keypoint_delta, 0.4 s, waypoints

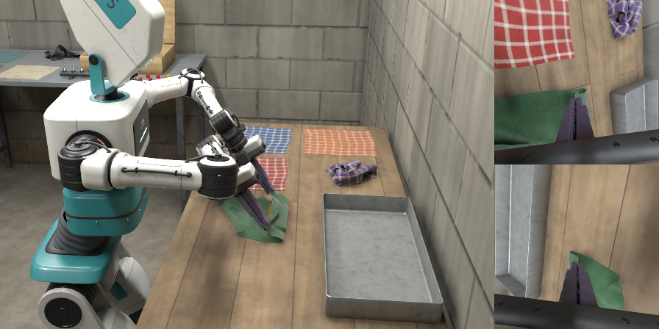R 46 821 1438, 56 83 -5, -82 56 9, 2. L 69 821 1647, 56 83 -6, 82 -56 -8, 2. Base. Camera 876, 0 41 91, 100 0 0

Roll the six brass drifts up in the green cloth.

R488508501509494499502500500 L488509502508493498501499499 B500500500
